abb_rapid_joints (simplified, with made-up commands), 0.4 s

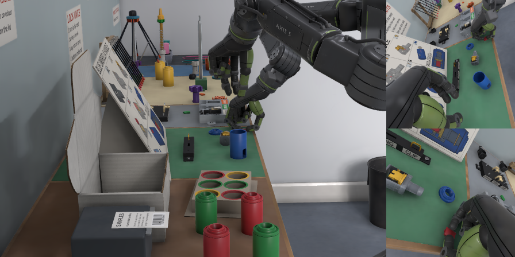R joints 85 41 -109 132 -142 91 -65, 395 -144 -4, 0 1 -100, 95 -30 0, 2, tips 18 33 106, 19 58 107, 7 44 68, -10 40 61, -21 40 55. L joints 80 59 -60 112 101 -75 -12, 432 176 185, 1 -1 -100, -42 91 -1, 23, tips 15 -28 125, 24 -65 126, 6 -66 125, -10 -40 66, -21 -39 59. Torso joints 276. Base. Camera 504 1505 486, 2 -96 -28, -100 -1 -2
T_ROB_R: MoveAbsJ [85.0,41.0,-108.7,132.2,-142.3,91.1,-64.7], v10, fine, tool0;
T_ROB_R: g_MoveTo 2.3;
T_ROB_R: Set_thumb [18.1,33.5,106.3];
T_ROB_R: Set_index [18.7,58.0,107.4];
T_ROB_R: Set_middle [6.6,43.6,68.0];
T_ROB_R: Set_ring [-9.8,40.0,60.7];
T_ROB_R: Set_little [-20.8,39.6,55.1];
T_ROB_L: MoveAbsJ [79.7,58.9,-60.1,112.2,100.9,-74.6,-12.4], v10, fine, tool0;
T_ROB_L: g_MoveTo 22.9;
T_ROB_L: Set_thumb [14.8,-27.7,124.8];
T_ROB_L: Set_index [24.1,-65.3,125.7];
T_ROB_L: Set_middle [6.2,-65.9,125.4];
T_ROB_L: Set_ring [-9.8,-39.9,66.0];
T_ROB_L: Set_little [-21.2,-39.0,59.4];
Set_torso [275.6];
Set_base [0.0,0.0,0.0];

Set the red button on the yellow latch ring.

T_ROB_R: MoveAbsJ [87.0,41.4,-107.0,133.5,-139.3,92.3,-65.5], v50, fine, tool0;
T_ROB_R: g_MoveTo 0.2;
T_ROB_R: Set_thumb [18.5,37.3,104.4];
T_ROB_R: Set_index [18.8,54.0,106.4];
T_ROB_R: Set_middle [6.6,43.6,65.0];
T_ROB_R: Set_ring [-9.8,41.0,58.7];
T_ROB_R: Set_little [-20.7,39.6,53.1];
T_ROB_L: MoveAbsJ [79.7,58.9,-60.1,112.3,100.9,-74.6,-12.3], v10, fine, tool0;
T_ROB_L: Set_thumb [15.5,-27.1,124.7];
T_ROB_L: Set_index [24.2,-65.3,125.7];
T_ROB_L: Set_middle [6.2,-65.8,125.3];
T_ROB_L: Set_ring [-9.8,-39.8,66.1];
T_ROB_L: Set_little [-20.9,-39.0,59.3];
Set_base [0.0,-0.1,0.0];
